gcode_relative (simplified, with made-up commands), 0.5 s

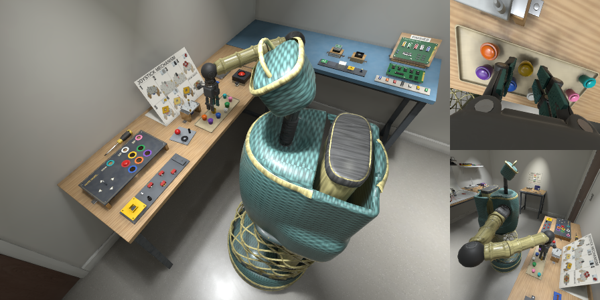R 536 -426 64, 0 1 -100, -17 -99 -1, 43. Base. Camera 28 513 980, 27 -55 -79, -93 -37 -5

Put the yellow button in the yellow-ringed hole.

G91 G1 X0.0 Y0.2 Z-17.7
